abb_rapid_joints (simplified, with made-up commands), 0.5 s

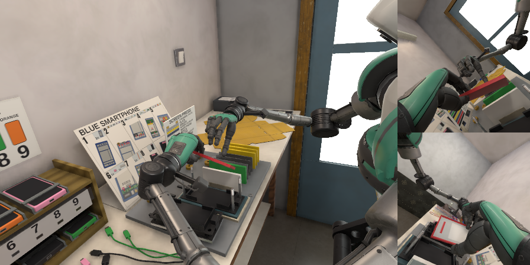R joints 43 36 -33 97 121 -62 -65, 475 -17 177, 1 73 -69, 0 69 73, 79, tips 15 0 125, 24 94 125, 6 93 125, -10 40 66, -21 39 60. L joints 50 42 -42 90 134 -55 -80, 520 38 173, 15 -75 -65, 2 66 -75, 0, tips 14 -40 124, 24 -53 125, 6 -56 125, -10 -43 56, -22 -42 51. Torso joints 259. Base. Camera 198 558 494, 47 -79 -38, -87 -48 -9
T_ROB_R: MoveAbsJ [43.2,36.0,-32.7,96.8,121.2,-62.0,-64.9], v10, fine, tool0;
T_ROB_R: g_MoveTo 79.1;
T_ROB_R: Set_thumb [14.6,-0.5,124.5];
T_ROB_R: Set_index [24.0,93.7,125.3];
T_ROB_R: Set_middle [5.9,93.4,125.3];
T_ROB_R: Set_ring [-9.6,40.2,66.0];
T_ROB_R: Set_little [-21.5,38.9,59.8];
T_ROB_L: MoveAbsJ [50.0,41.7,-42.3,90.3,134.3,-54.7,-80.4], v10, fine, tool0;
T_ROB_L: g_MoveTo 0.0;
T_ROB_L: Set_thumb [13.9,-39.6,124.0];
T_ROB_L: Set_index [23.6,-53.2,124.9];
T_ROB_L: Set_middle [5.7,-55.8,124.6];
T_ROB_L: Set_ring [-10.4,-42.7,55.9];
T_ROB_L: Set_little [-22.0,-41.8,50.6];
Set_torso [258.7];
Set_base [0.0,0.0,0.0];

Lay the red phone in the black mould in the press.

T_ROB_R: MoveAbsJ [43.5,36.4,-33.9,99.0,117.3,-60.3,-66.3], v20, fine, tool0;
T_ROB_R: g_MoveTo 78.9;
T_ROB_R: Set_thumb [15.5,0.1,124.2];
T_ROB_R: Set_index [23.6,94.4,125.1];
T_ROB_R: Set_middle [5.8,93.4,124.6];
T_ROB_R: Set_ring [-9.7,39.9,66.1];
T_ROB_R: Set_little [-21.2,38.8,59.7];
T_ROB_L: MoveAbsJ [50.0,41.7,-42.3,90.3,134.3,-54.8,-80.3], v10, fine, tool0;
T_ROB_L: Set_thumb [17.9,-57.6,117.6];
T_ROB_L: Set_index [21.4,-44.2,121.0];
T_ROB_L: Set_middle [5.2,-46.8,120.3];
T_ROB_L: Set_ring [-10.7,-42.3,55.8];
T_ROB_L: Set_little [-21.3,-41.0,51.2];
Set_base [0.2,0.1,0.0];
